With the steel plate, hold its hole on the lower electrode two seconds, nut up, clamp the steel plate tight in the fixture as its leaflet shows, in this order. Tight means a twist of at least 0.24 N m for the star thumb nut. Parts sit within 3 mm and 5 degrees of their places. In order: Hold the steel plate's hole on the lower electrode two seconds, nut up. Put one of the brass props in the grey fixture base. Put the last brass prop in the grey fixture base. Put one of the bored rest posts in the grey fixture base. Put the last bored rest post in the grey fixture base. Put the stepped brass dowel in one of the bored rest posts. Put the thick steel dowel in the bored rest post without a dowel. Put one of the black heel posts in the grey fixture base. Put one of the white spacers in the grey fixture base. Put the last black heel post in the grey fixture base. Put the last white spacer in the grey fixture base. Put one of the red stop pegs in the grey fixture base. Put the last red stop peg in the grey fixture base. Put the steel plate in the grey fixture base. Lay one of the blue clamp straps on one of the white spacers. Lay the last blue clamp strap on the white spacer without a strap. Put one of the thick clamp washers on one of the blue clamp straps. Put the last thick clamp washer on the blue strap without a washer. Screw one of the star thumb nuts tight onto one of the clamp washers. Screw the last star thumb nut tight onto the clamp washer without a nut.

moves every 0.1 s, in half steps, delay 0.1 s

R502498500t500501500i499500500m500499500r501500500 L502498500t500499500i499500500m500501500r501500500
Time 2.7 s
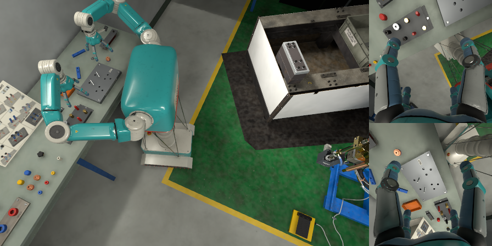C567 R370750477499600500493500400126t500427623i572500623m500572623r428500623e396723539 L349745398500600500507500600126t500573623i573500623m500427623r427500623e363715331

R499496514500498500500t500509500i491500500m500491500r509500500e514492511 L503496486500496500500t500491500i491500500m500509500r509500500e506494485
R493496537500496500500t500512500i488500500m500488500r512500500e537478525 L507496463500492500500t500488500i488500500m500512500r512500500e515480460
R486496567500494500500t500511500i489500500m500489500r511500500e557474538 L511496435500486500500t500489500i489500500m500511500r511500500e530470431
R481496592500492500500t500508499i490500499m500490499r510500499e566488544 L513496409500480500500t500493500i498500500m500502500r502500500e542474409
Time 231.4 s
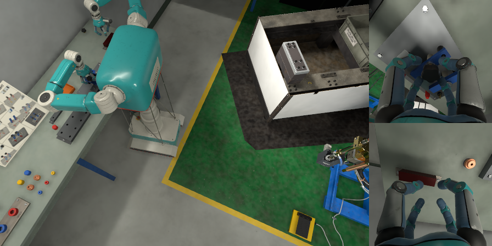C567 R352788551500600500417500445040t500473623i527500623m500527623r474500623e410731594 L336799459500600500400500508045t500529623i530500623m500470623r471500623e320750388

L502496500499382498500
L502496500500386498500t500497500i497500500m500504500r503500500
L502498499500416500500t500491500i490500500m500510500r509500500
L502496499500448500500t500493498i489500497m500512496r511500497
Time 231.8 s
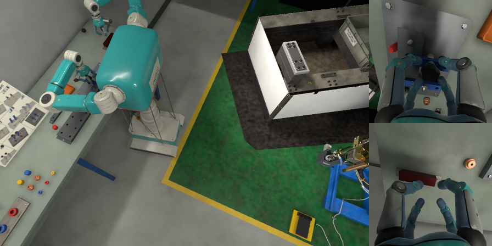C567 R352788551500600500417500445040t500473623i527500623m500527623r474500623e410731594 L336799459500600500432500426039t500526623i527500623m500473623r473500623e321753389

L500496500500474500500t500499500i498500500m500502500r502500500
L500496500t500497501i497500501m500499500
Lt500489496i484500494m500518493r517500493
Lt500477487i468500480m500535479r533500480
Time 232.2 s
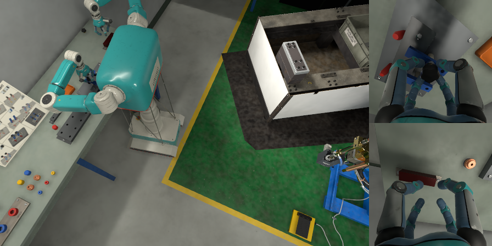C567 R352788551500600500417500445040t500473623i527500623m500527623r474500623e410731594 L336799459500600500441500419031t500521623i521500623m500476623r477500622e321753389

L500496500500504500500t500477485i467500477m500536476r535500477
L500496500500522500500t500484492i476500486m500527485r526500486
L500496498500546502500t500486492i477500487m500526486r524500487
L502496499500578502500
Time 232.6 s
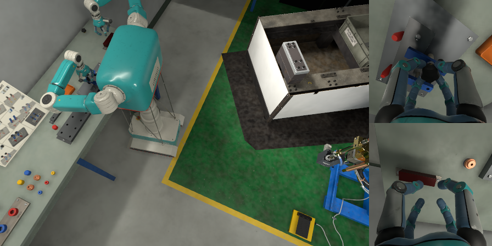C567 R352788551500600500417500445040t500473623i527500623m500527623r474500623e410731594 L336799459500600500428500431029t500519622i520500622m500477623r478500622e321752389

L502496499500606500500t500485492m500527485r525500486
L502496499500616500500t500486493i478500488m500525487r523500488
L502496499501618502500t500484492i476500486m500527485r525500486
L502496499501618502500t500482490i473500483m500530482r528500483
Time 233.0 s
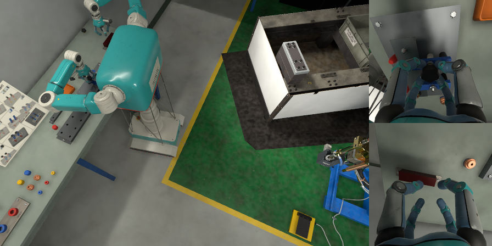C567 R352788551500600500417500445040t500473623i527500623m500527623r474500623e410731594 L336799459500600500400500496029t500520622i520500622m500478623r478500622e320750389

L502496499500618502500t500480488i470500480m500533479r531500480
L503496497500618502500t500479487i469500479m500534478r532500479
L503496497500618500500i470500480m500533478
L503496497500620500500
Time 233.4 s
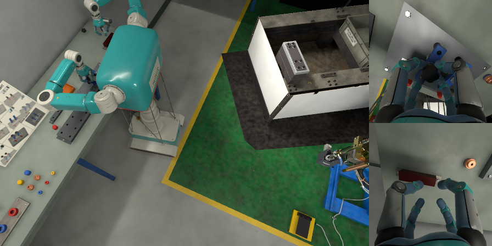C567 R352788551500600500417500445040t500473623i527500623m500527623r474500623e410731594 L336799459500600500434500575028t500520622i520500622m500478622r478500622e320747389

L501496496501620502500
L501496494501618502500i469500479m500534478r533500478
L501496494500618502500
L501496494500618500500
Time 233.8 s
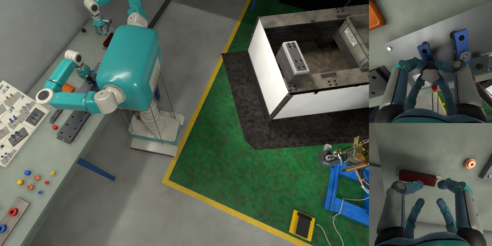C567 R352788551500600500417500445040t500473623i527500623m500527623r474500623e410731594 L336800459500600500529500596028t500520622i520500622m500478622r479500622e320745389

L501496494500618500500
L499496494502618500500
L499496494501618502500
L499496496500618502500
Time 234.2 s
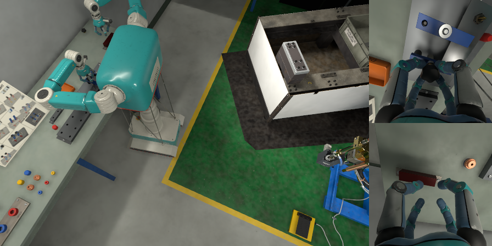C567 R352788551500600500417500445040t500473623i527500623m500527623r474500623e410731594 L336800459500600501593500537028t500520622i520500622m500478622r479500622e320743389

L499496496500618502500
L499496496502618500500
L499496496500620500500
L499496498500618502500t500478487i468501478m500534477r533501478
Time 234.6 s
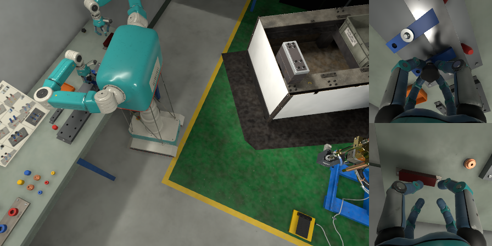C567 R352788551500600500417500445040t500473623i527500623m500527623r474500623e410731594 L336800459500600500592500460028t500520622i520500622m500478622r479500622e320742389

L499496498500616500500
L499496498500618500500i468501478r533501478
L499496498502612500500t500483491i474501485m500528484r526501485
L499496498502584500500t500494497i490500496m500510496r510500496
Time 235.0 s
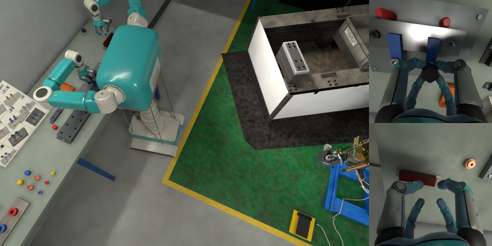C567 R352788551500600500417500445040t500473623i527500623m500527623r474500623e410731594 L336800459500600500527500404028t500520622i520500622m500478622r479500622e320741389

L499496498500550500500t500501500i501500500m500499500r499500500
L500496500500504500500t500502500i502500500m500498500r498500500
L500496500500462500500t500503500i502500500m500498500r497500500
L500498498500422500500t500504500i503500500m500497500r497500500
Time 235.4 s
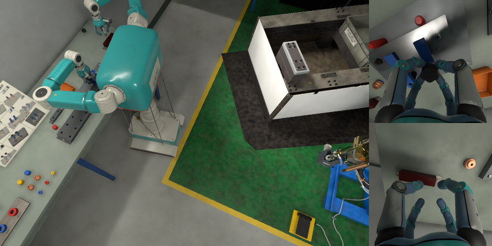C567 R352788551500600500417500445040t500473623i527500623m500527623r474500623e410731594 L336800459500600500504500400033t500522622i523500623m500475623r476500622e320740389

L500496500498394500500t500506501i505500500m500496500r495500501
L502496500498384500500t500505501i506500500
L502496500500382500500t500504501i504500500
L502496499500382500500r498500500
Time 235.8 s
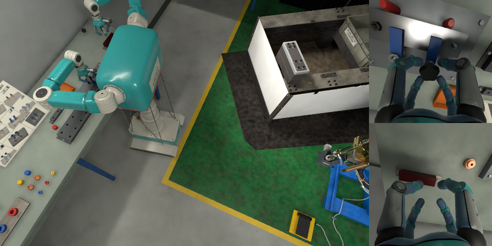C567 R352788551500600500417500445040t500473623i527500623m500527623r474500623e410731594 L336800459500600500574500433042t500528623i529500623m500472623r472500623e320741389

L502496499499384498500m500499500
L502498500500382498500r499500500
L502498500500382500500
L502496499498382500500
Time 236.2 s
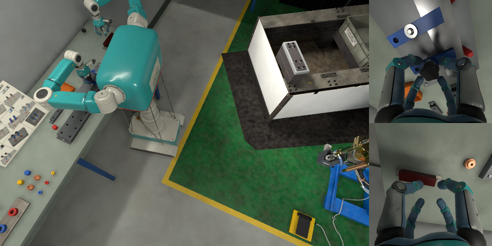C567 R352788551500600500417500445040t500473623i527500623m500527623r474500623e410731594 L336800459500600500599500515045t500529623i530500623m500471623r471500623e320743389

L502496500498382500500
L502496500500382500500e501518496
L500496500500382500500
L502498499500382500500
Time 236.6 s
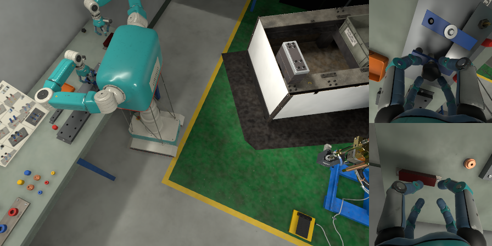C567 R352788551500600500417500445040t500473623i527500623m500527623r474500623e410731594 L336800459500600500540500592045t500529623i530500623m500471623r471500623e320746389

L502496500500382500500
L502496500500382500500
L500496500499382498500
L502498499499382498500
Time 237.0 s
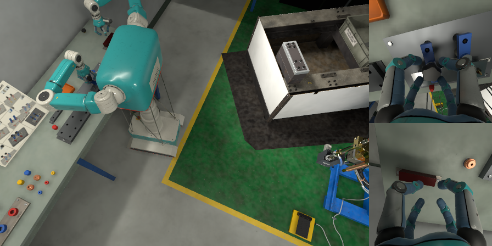C567 R352788551500600500417500445040t500473623i527500623m500527623r474500623e410731594 L336799459500600500453500588045t500529623i530500623m500471623r471500623e320748389

L502498499500382500500
L502496500500382500500
L502496500498382500500
L500496500498382500500
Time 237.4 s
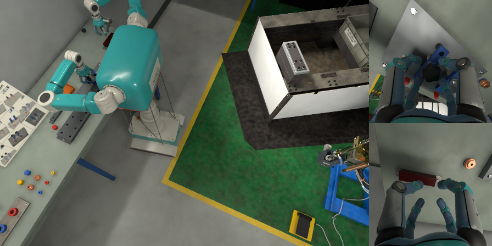C567 R352788551500600500417500445040t500473623i527500623m500527623r474500623e410731594 L336800459500600500402500518045t500529623i530500623m500471623r471500623e320750389

L500496500500382500500
L502496500500382500500
L502496499500388498500t500496500i497500500m500503500r504500500
L502496500500414498500t500495500i490500500m500510500r510500500
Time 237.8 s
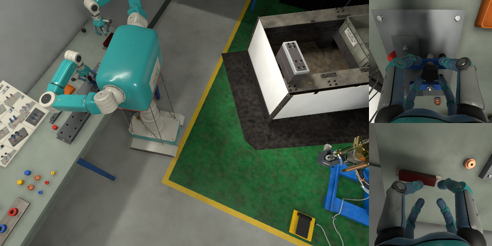C567 R352788551500600500417500445040t500473623i527500623m500527623r474500623e410731594 L336800459500600500423500436044t500528623i529500623m500471623r471500623e321753389

L500496500500446500500r504500500
L500498500498474500500t500495500i496500500m500504500r505500500
Lt500495500i499500500m500499500r501500500
L500498498500500500500t500498499i495500498m500506498r505500498
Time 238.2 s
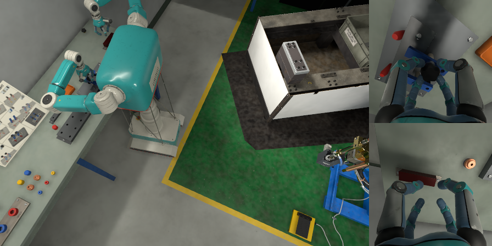C567 R352788551500600500417500445040t500473623i527500623m500527623r474500623e410731594 L336800459500600500442500419033t500523623i523500623m500476624r476500623e321754389

Lt500491495i483500492m500519492r517500492
L502496499500504500500t500483491i472500485m500530484r527500485
L500496498500522502500t500480488i468500480m500534478r532500480
L500496498500546502500t500479487i467500478m500535476r533500478
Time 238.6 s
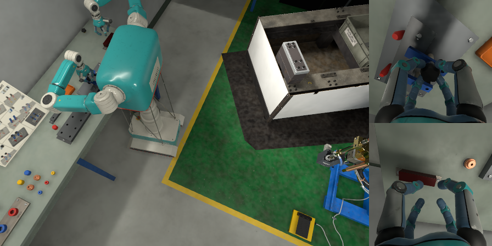C567 R352788551500600500417500445040t500473623i527500623m500527623r474500623e410731594 L336800459500600500439500421029t500520622i521500622m500478623r478500622e321754389

L500496498500578500500t500480488i468500479m500535477
L500494498500606500500i468500479
L502494499501618502500t500479488i467500478m500535476r534500478
L502496499501618502500m500536476
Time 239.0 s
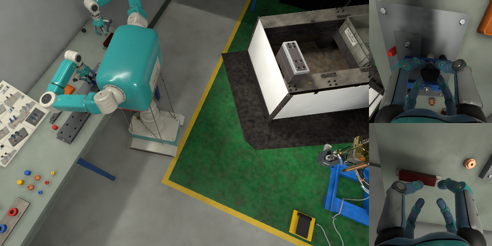C567 R352788551500600500417500445040t500473623i527500623m500527623r474500623e410731594 L336800459500600500401500485028t500520621i520500622m500478623r479500622e321751389

L502496499500618500500
L502494499500620502500
L503496497501620502500
L503496497502620500500
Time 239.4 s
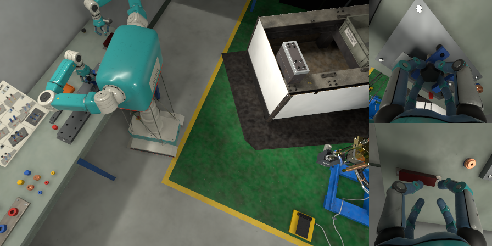C567 R352788551500600500417500445040t500473623i527500623m500527623r474500623e410731594 L336800459500600500426500567028t500520622i520500622m500478623r479500622e320748389

L501496496500620500500
L501496496500620502500t500479488i468500479m500534477r533500478
L501496496501618502500
L501496496502618500500
